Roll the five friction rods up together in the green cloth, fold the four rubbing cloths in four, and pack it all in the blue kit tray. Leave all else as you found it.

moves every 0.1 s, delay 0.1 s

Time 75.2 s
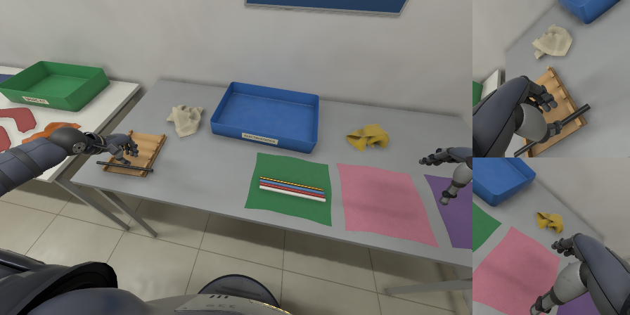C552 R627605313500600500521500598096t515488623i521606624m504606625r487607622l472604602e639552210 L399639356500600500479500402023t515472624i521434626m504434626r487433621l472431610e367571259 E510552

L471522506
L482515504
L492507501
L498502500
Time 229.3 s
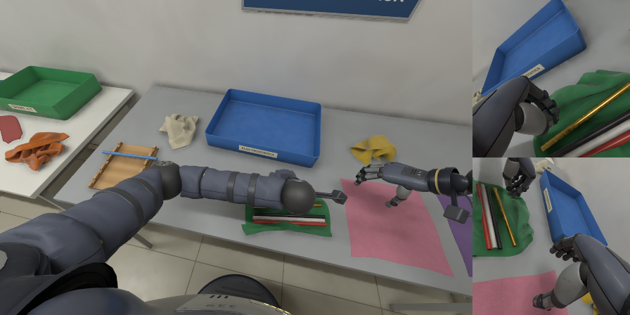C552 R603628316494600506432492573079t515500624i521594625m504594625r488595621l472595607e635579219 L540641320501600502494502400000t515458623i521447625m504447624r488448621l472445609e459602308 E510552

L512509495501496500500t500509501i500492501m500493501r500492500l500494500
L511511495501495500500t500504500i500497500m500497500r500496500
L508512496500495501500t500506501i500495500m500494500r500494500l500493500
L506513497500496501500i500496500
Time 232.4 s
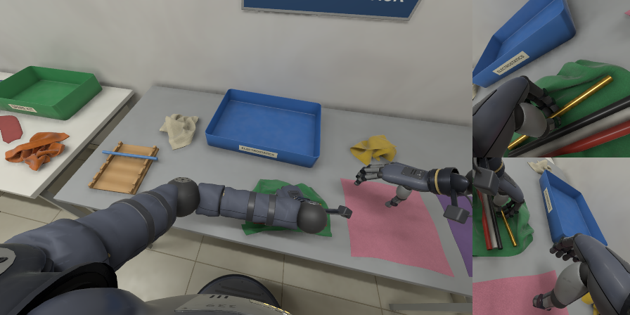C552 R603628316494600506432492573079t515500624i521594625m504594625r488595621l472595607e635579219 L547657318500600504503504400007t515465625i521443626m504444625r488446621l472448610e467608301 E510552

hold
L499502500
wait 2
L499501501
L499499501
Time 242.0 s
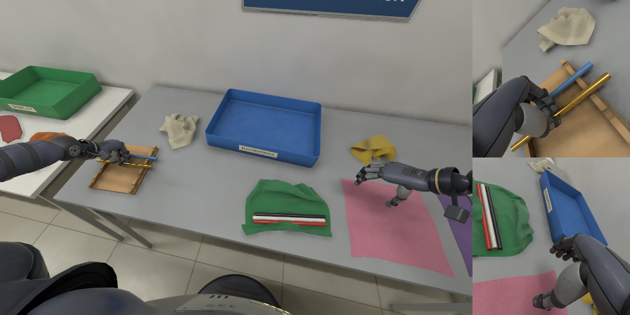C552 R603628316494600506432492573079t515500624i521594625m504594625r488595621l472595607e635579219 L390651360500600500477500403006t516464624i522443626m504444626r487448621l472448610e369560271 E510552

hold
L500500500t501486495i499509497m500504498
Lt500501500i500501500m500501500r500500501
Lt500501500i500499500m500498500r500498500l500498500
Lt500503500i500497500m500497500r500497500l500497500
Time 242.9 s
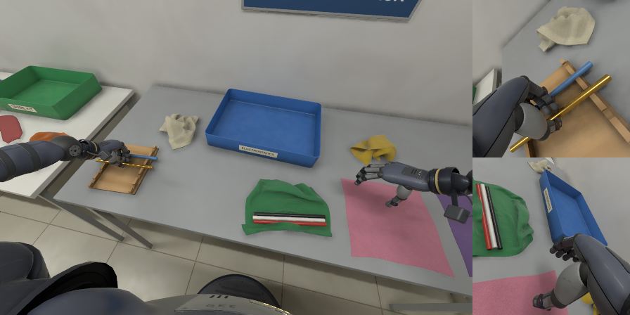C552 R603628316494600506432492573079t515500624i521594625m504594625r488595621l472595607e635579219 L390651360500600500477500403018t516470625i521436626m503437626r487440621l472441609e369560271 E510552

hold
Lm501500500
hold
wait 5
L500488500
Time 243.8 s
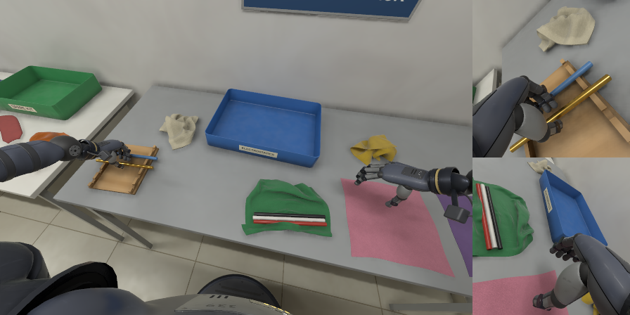C552 R603628316494600506432492573079t515500624i521594625m504594625r488595621l472595607e635579219 L390651360500600500477500403021t516471625i521435625m504435626r487436621l472434610e369560271 E510552

L502477499l500499500
L512471495500498500500
L522472491500494500500
L531478488500493501500
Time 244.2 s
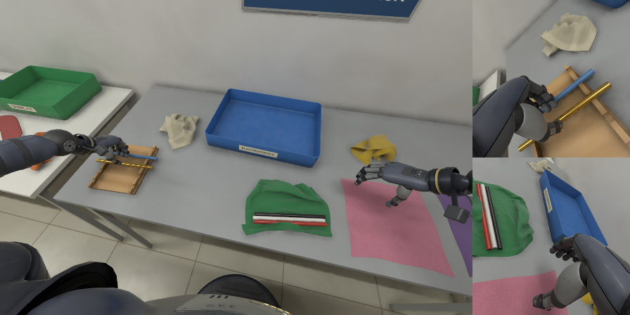C552 R603628316494600506432492573079t515500624i521594625m504594625r488595621l472595607e635579219 L393642358500600500479500402021t516471625i521435625m504435626r487436621l472433610e367556266 E510552

L537486486500494501500r500499500
L541494486500495500500
L542498486
L543500486500498499500
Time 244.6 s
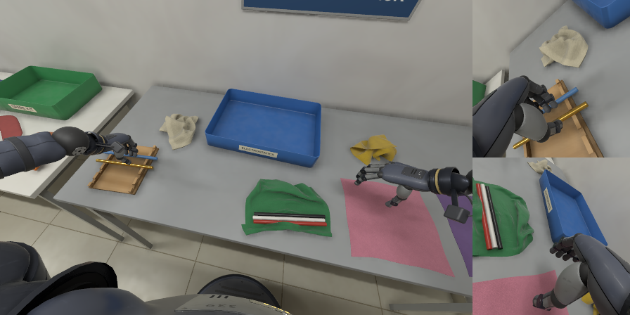C552 R603628316494600506432492573079t515500624i521594625m504594625r488595621l472595607e635579219 L409637353499600500487500401021t516471625i521435625m504435626r487435621l472433610e367556266 E510552

L543500486
L542500486500499500500
L542501487500499500500
L542501487
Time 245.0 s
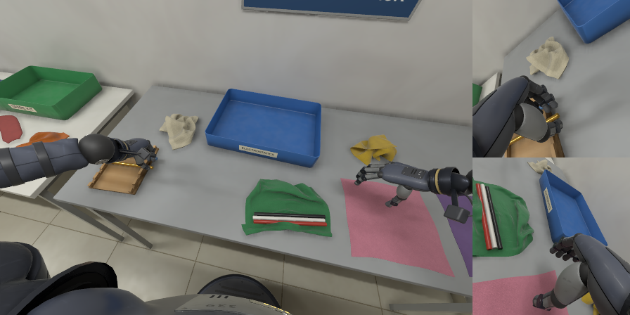C552 R603628316494600506432492573079t515500624i521594625m504594625r488595621l472595607e635579219 L428636347500600501489501401021t516471625i521435625m504435626r487435621l472433610e369560272 E510552

L542500487500499500500
L542500487e514514525
L543501487e517516527
L543500488501499500500e519517528
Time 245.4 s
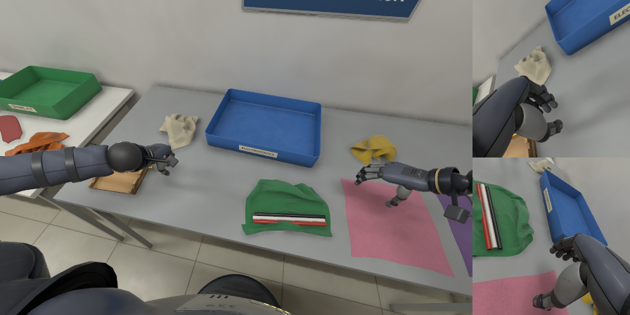C552 R603628316494600506432492573079t515500624i521594625m504594625r488595621l472595607e635579219 L446637341500600501490501400021t516471625i521435625m504435626r487435621l472433610e375567283 E510552

L542501488
L542500488
L543500487
L543500487500499500500
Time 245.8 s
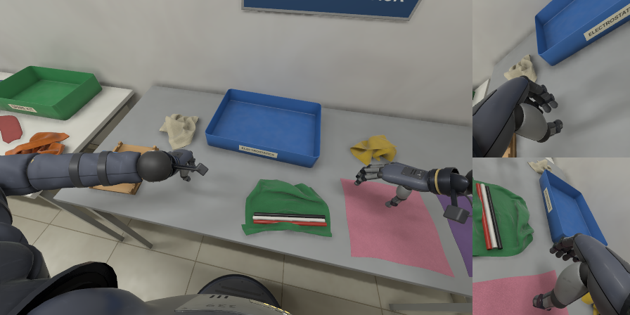C552 R603628316494600506432492573079t515500624i521594625m504594625r488595621l472595607e635579219 L465637336500600502491502400021t516471625i521435625m504435626r487435621l472433610e386576295 E510552

L542501487
L542501488500499500500e539519525
L542501488e542517524
L543500488501499500500e544517521
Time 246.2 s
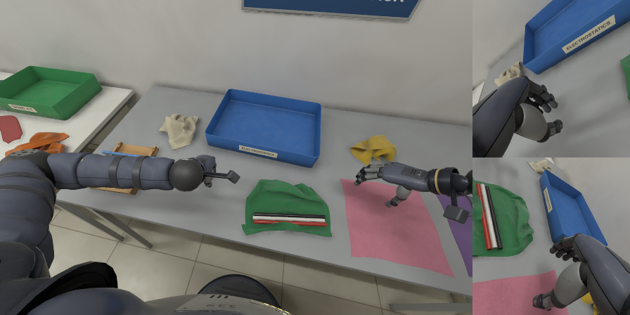C552 R603628316494600506432492573079t515500624i521594625m504594625r488595621l472595607e635579219 L484637331500600502493502400021t516471625i521435625m504435626r487435621l472433610e403585306 E510552

L542501487e545518517
L542501487e546516513
L542501487500499500500e546515510
L542501487e547513508
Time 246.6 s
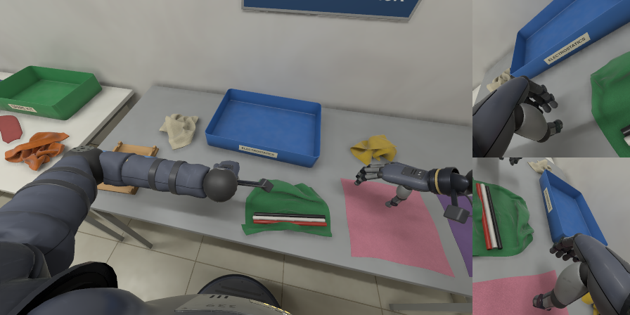C552 R603628316494600506432492573079t515500624i521594625m504594625r488595621l472595607e635579219 L502638325500600503494503400021t516471625i521435625m504435626r487435621l472433610e423592312 E510552

L542501487e547511505
L542500488501499500500e547509502
L542501487e547508499
L542503486e545508496
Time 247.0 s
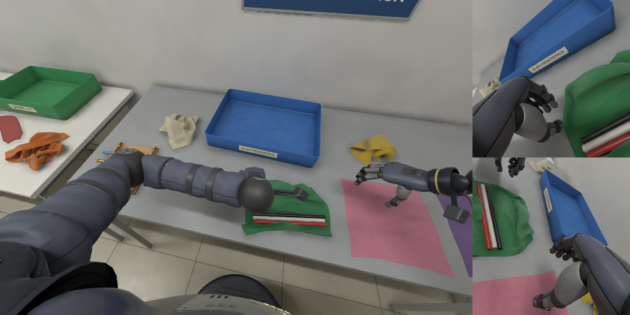C552 R603628316494600506432492573079t515500624i521594625m504594625r488595621l472595607e635579219 L521638320500600503496503400021t516471625i521435625m504435626r487435621l472433610e444597313 E510552

L542505486e544507494
L541509486e541506491
L538514487e537506489
L530522490
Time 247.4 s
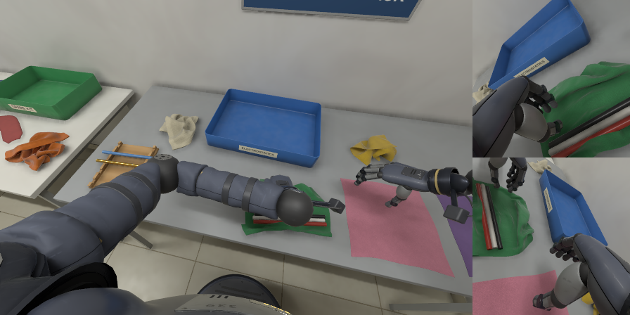C552 R603628316494600506432492573079t515500624i521594625m504594625r488595621l472595607e635579219 L539641314499600503496503400021t516471625i521435625m504435626r487435621l472433610e462599310 E510552

L521529493
L511527496
L503519499
L499510500e497508495
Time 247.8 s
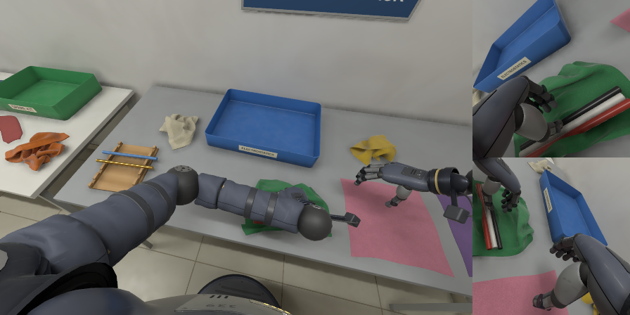C552 R602628316494600506432492573079t515500624i521594625m504594625r488595621l472595607e635579219 L547652312499600503496503400021t516471625i521435625m504435626r487435621l472433610e467603305 E510552

hold
hold
Lt499500500
hold
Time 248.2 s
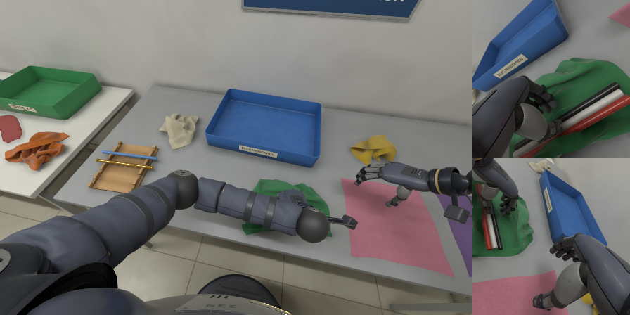C552 R603628316494600506432492573079t515500624i521594625m504594625r488595621l472595607e635579219 L547654312500600504496503400021t516471625i521435625m504435626r487435621l472433610e467605304 E510552

hold
L500501500
L500502501
L500503501
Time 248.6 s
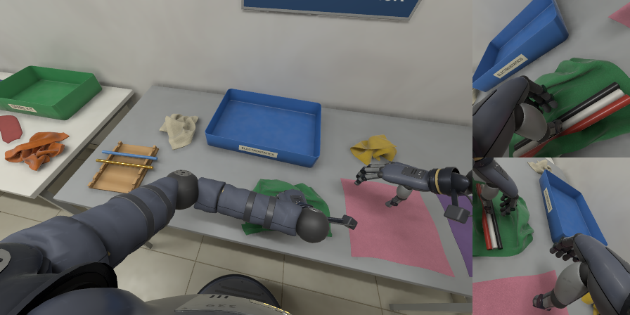C552 R603628316494600506432492573079t515500624i521594625m504594625r488595621l472595607e635579219 L547654312500600504496504400020t515471624i521435625m504435626r487435621l472433610e467605304 E510552

L500504502
L500505502t501501500
L500506502t501502500
L500506502t501504501
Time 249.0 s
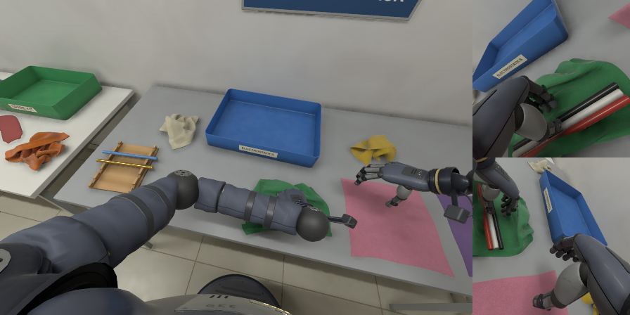C552 R603628316494600506432492573079t515500624i521594625m504594625r488595621l472595607e635579219 L547654313500600504496504400017t514468623i521435625m504435626r487435621l472433610e467605304 E510552

L499506502t501506501
L500503502t501504501
L500502502
L500502501
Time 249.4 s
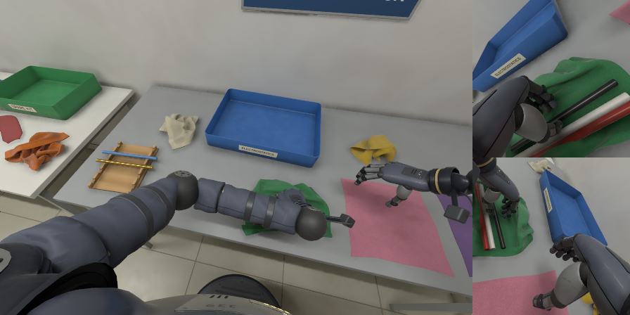C552 R602628316494600506432492573079t515500624i521594625m504594625r488595621l472595607e635579219 L547656313500600503496503400022t516473624i521435625m504435626r487435621l472433610e467605304 E510552

L500503501e498505495
hold
Lt499499500
Lt499498500
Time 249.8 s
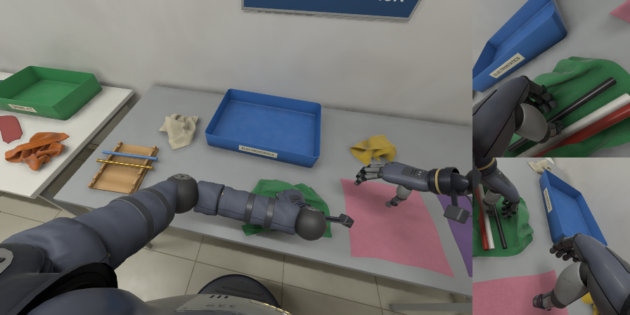C552 R603628316494600506432492573079t515500624i521594625m504594625r488595621l472595607e635579219 L547657314500600503496503400023t516473625i521435625m504435626r487435621l472433610e466607303 E510552

hold
hold
hold
L499501500t500499499
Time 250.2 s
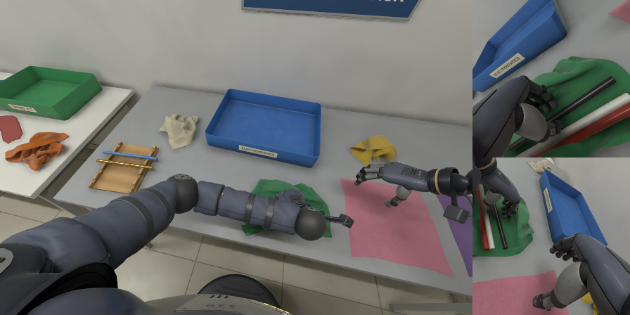C552 R603628316494600506432492573079t515500624i521594625m504594625r488595621l472595607e635579219 L547657314500600503496503400021t515472625i521435625m504435626r487435621l472433610e466607303 E510552

hold
L500501500
L500502501
hold
